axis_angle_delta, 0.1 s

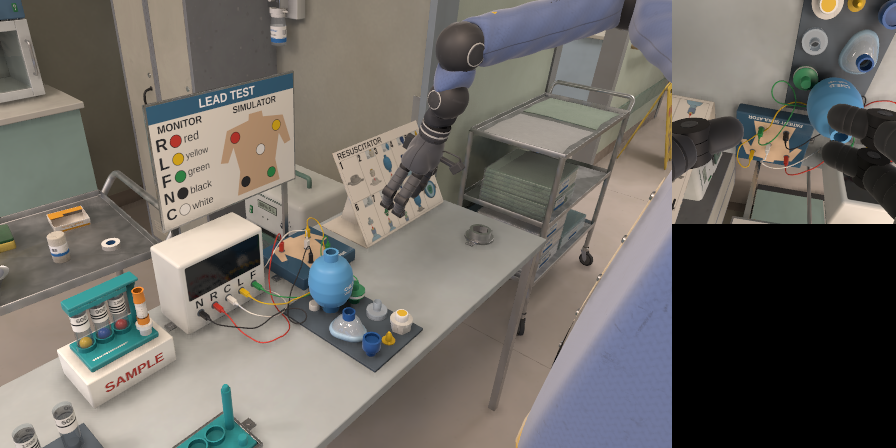R 665 -257 320, 30 -1 -95, -17 98 -6, 59, tips 0 -41 166, 15 41 169, -15 40 169. Base. Camera 31 584 862, 61 -61 -50, -69 -72 2

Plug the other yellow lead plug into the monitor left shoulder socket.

done
